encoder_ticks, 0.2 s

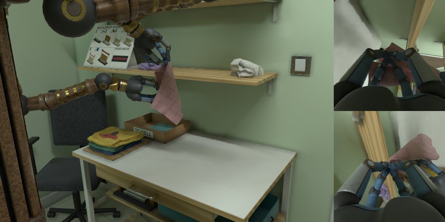R joints 27 101 -95 125 54 -99 -20, 684 -58 477, 68 -22 -70, -26 83 -50, 3, tips 0 -13 177, 12 2 176, 0 10 175, -9 -1 174. L joints 66 36 -103 121 13 -37 -111, 701 -15 314, 75 -59 -29, 60 43 68, 2, tips 0 12 175, 10 2 174, -1 -10 175, -11 -1 175. Torso joints 451. Base. Camera -358 -874 617, 76 59 -28, 61 -79 -4
2359,3192,964,3466,2668,918,1816,3,0,-13,177,12,2,176,0,10,175,-9,-1,174,2795,2461,877,3428,2193,1622,788,2,0,12,175,10,2,174,-1,-10,175,-11,-1,175,451,0,0,2048

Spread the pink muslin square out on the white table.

2415,3193,956,3509,2631,964,1777,0,0,-6,173,2,0,170,0,2,170,-1,0,170,2782,2472,890,3446,2201,1589,794,0,0,-3,165,-14,0,157,0,15,157,14,0,157,451,0,0,2048
